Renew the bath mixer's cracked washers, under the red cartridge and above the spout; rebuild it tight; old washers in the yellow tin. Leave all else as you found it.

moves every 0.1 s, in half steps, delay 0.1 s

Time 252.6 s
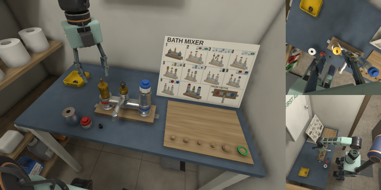C546 R453577353500600501581499559066e437472272

R419532457497452500500
R420548458500448500500
R428560463500450500500
R434568465498452501500
R446576472498458501500
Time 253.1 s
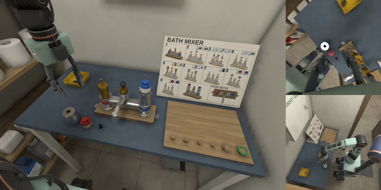C546 R431589342501600500546499589066e436471269

R457580477501462502500e453512528
R474568487501474502500e459514529
R489550495501484502500e472512527
R499526498500492503500
hold
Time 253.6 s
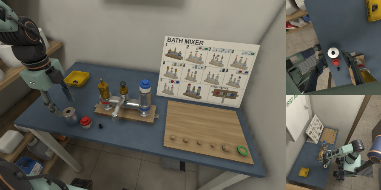C546 R424607338501600500521500598066e426474276

hold
hold
R501512502
R501524502
R500534500
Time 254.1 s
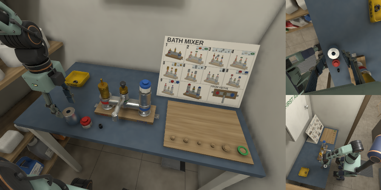C546 R424608338500600500521500598066e425475277

R498536501
R500532500
R500524500
R500512500
hold
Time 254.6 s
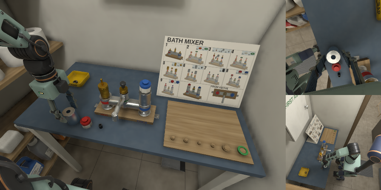C546 R424616338500600500521500598066e422478283

hold
R499500498500500500460
R499500498500500500460
R500500500500500500460
R500500500500500500460
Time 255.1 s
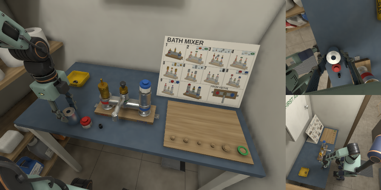C546 R423617338500600500521500598049e422478283

R500500500500500500490
R500500500500500500490
R500498500500500500490
R502480499
R502458499
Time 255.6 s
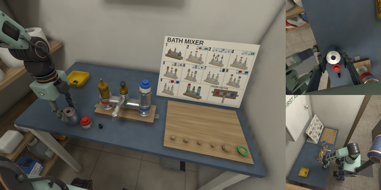C546 R423615338500600500521500598049e422477281

R507430503
R512412506
R521404512
R530406515
R539410521
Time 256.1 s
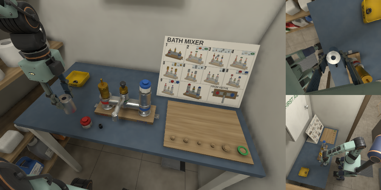C546 R428592340500600500520500598049e436471268

R550412526
R558420530
R566428535
R572436540
R576448539
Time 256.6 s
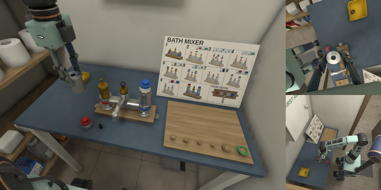C546 R442573347499600500520500598049e442470265

R576462542
R572478540
R552500529
R528516515
R509512503
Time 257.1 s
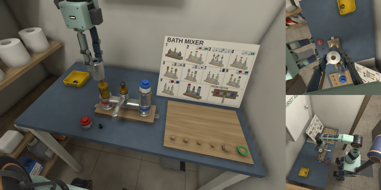C546 R459568357500600499520501598049e437472276

R503504500
hold
hold
R497516500e489504505
R497534500
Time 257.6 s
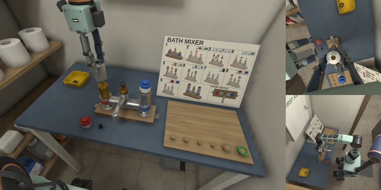C546 R460569357500600500520500598049e437473276

R498548501
R500552500
R500554500
R500554500
R499556498
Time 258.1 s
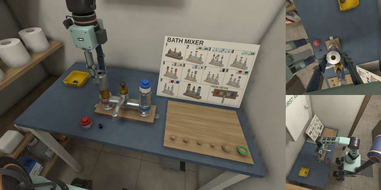C546 R460584357500600500520500598049e433475282

R498552501
R500544500
R500532500
R500516500
hold
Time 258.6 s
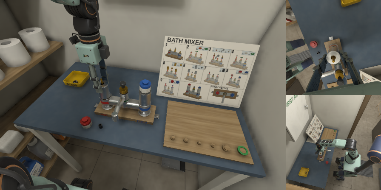C546 R459594357500600500520500598049e431478288

R500500500
hold
R500500500500498500511
hold
R500498500
hold
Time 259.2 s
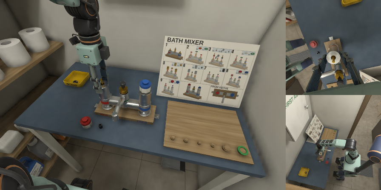C546 R459594357500600500520500598060e431477288

R500496500
R500478500
R500456497
R499432491
R497422482
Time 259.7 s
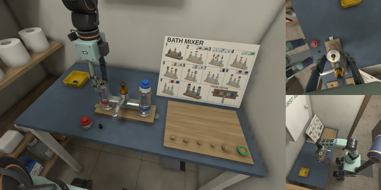C546 R459587356500600500520500598060e434475282

R497434461
R494464439
R491506424
R489544422
R491574431
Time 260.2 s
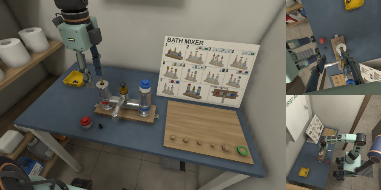C546 R458578342500600501520499598060e446470262

R494590446
R494596463
R494600475
R497604482e437518581
R498598490e444526588
